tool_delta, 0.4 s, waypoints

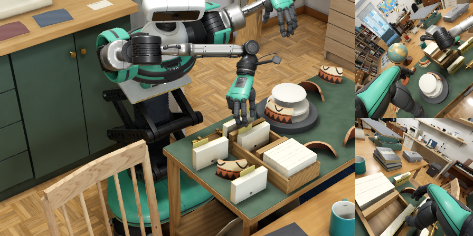R 206 1091 1558, 18 97 -16, -51 -5 -86, 49, tips 15 17 124, 23 80 126, 6 82 125, -10 41 66, -21 39 60. L 319 912 1848, 0 100 0, -46 0 89, 96, tips 15 12 123, 21 -106 124, 4 -106 125, -13 -107 122, -28 -104 102. Base. Camera 1235, -1 57 82, 100 2 0

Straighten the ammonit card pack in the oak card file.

R499497501505495469484t500505500i500490500m500490500r500500500l500500500 L500500500 B500500500
